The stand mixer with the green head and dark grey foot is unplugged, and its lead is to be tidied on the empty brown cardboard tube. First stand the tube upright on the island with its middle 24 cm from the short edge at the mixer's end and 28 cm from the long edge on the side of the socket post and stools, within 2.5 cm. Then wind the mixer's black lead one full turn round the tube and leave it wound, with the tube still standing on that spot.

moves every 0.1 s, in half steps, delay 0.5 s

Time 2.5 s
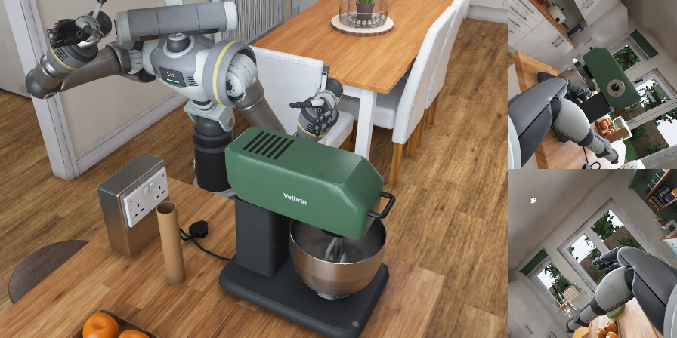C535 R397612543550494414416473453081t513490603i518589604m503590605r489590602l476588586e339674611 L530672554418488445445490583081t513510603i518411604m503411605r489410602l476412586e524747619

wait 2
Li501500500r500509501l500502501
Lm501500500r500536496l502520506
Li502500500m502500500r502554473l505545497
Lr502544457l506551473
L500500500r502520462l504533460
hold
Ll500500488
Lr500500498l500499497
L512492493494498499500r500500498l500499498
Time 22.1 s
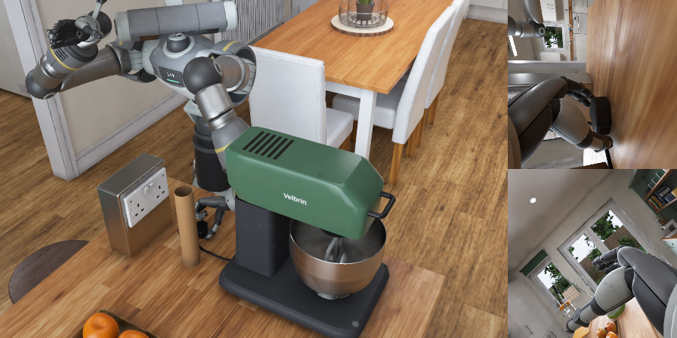C535 R397612543550494414416473453081t513490603i518589604m503590605r489590602l476588586e339674611 L461730508446570453576515436057t513495605i520426605m505426605r492466556l482467550e467640545

Lt500500499i500500499m500501500
Lt500491499i499503500m500504499r500500499l500500499
Lt501483497i499508499m500508498r500500497l501500498
Lt502477496i499511499m500511497
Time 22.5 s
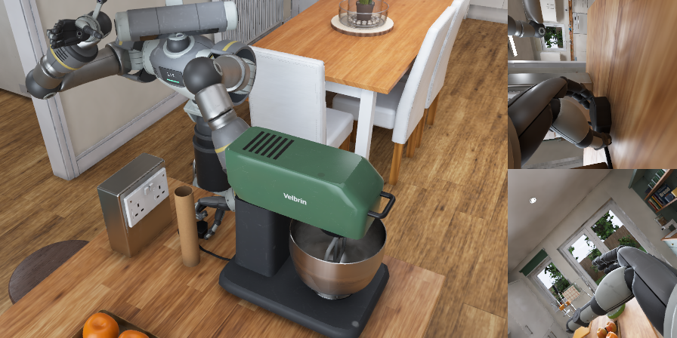C535 R397612543550494414416473453081t513490603i518589604m503590605r489590602l476588586e339675611 L461730508446570453576515436045t513490605i520433606m505433605r492466556l482467550e467640545

Ll501500498
Lt502476495i499513498m500513497r500500498l500500498
Lr500500498l500500498
Lr500500498l500500498
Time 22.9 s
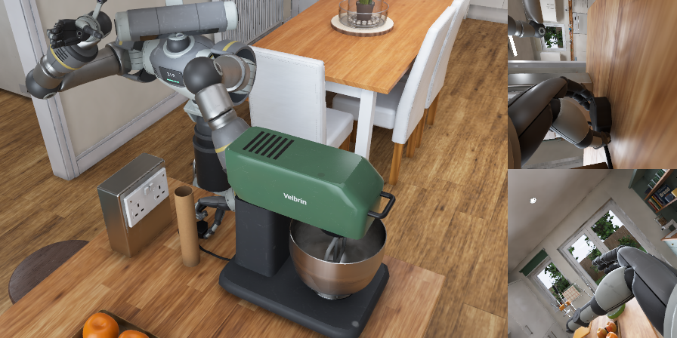C535 R397612543550494414416473453081t513490603i518589604m503590605r489590602l476588586e339675611 L461730508446570453576515436043t513489604i520433606m505434605r492466555l482467549e467640545

Li499512498r500500498l500500498
hold
L500500500499500496500r500500498l500499498
L503496495498504483500
L505492489497510472500
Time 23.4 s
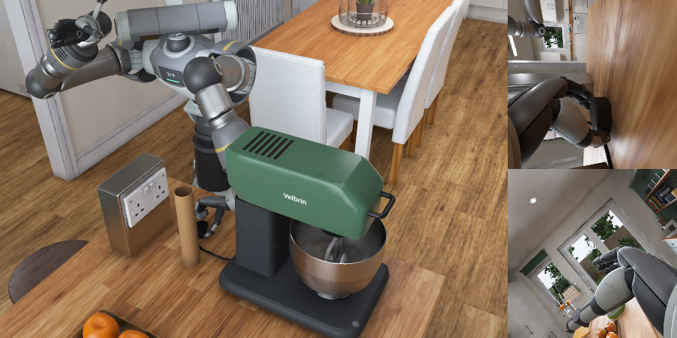C535 R397612543550494414416473453081t513490603i518589604m503590605r489590602l476588586e339674611 L461730508446570453576515436041t513488605i520434605m506434605r492466551l482467546e467640545

L508492485494512466500r500499498l500499499
L507494487492512465500
L505492489490514466500
L505492489488514468500
L506494491485516469500m499512497r499499499e464492522
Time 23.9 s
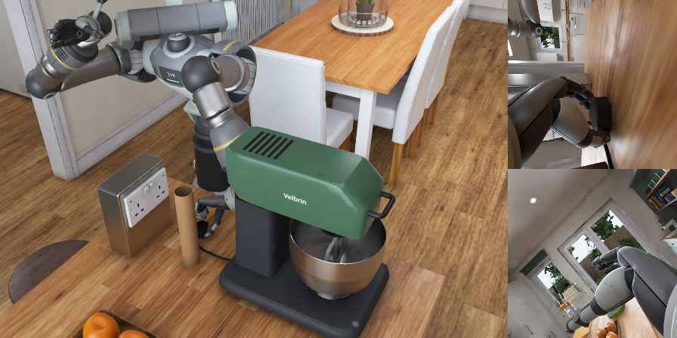C535 R397612543550494414416473453081t513490603i518589604m503590605r489590602l476588586e339675611 L462729507451574453575508434041t513488605i520434605m506435605r492466549l482466544e462639547

L506496493485518471500e482476522
L504494493482518473500e497466522
L504494493480518474500e501466521
L504494493479520476500e507464520
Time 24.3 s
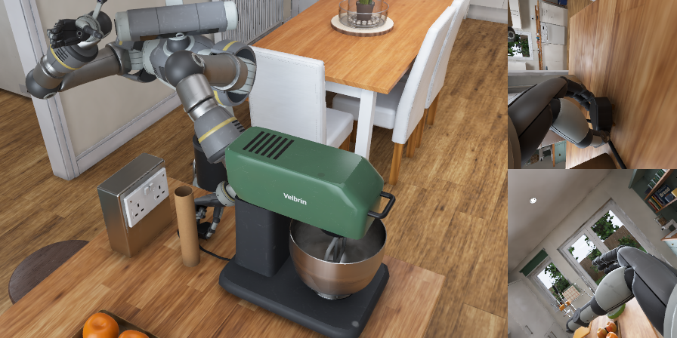C535 R397612543550494414416473453081t513490603i518589604m503590605r489590602l476588586e339674611 L463728505467581452567485427041t513488605i520434605m506435605r492465548l482465543e451638552

L503496495479520478500e514468516
L503496495478522480500e519468515
L503496497478522482500e510472517
L501498494475524483500
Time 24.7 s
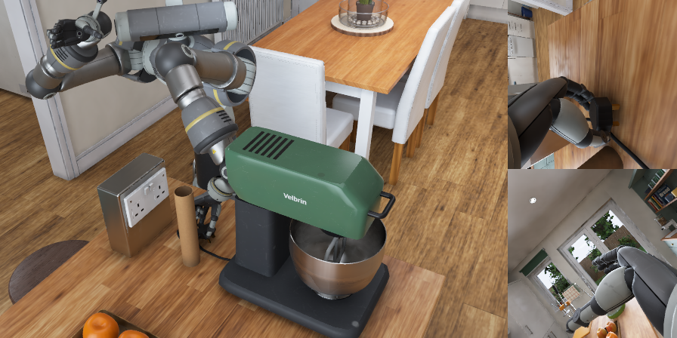C535 R397612543550494414416473453081t513490603i518589604m503590605r489590602l476588586e339675610 L465727503477581445551462423041t513488605i520434605m505435605r491465547l482465543e449632557

L500498494475524483500e509480513
L501496496477524486500e509480513
L503494497476526490500e504486509
L500498498475526492500
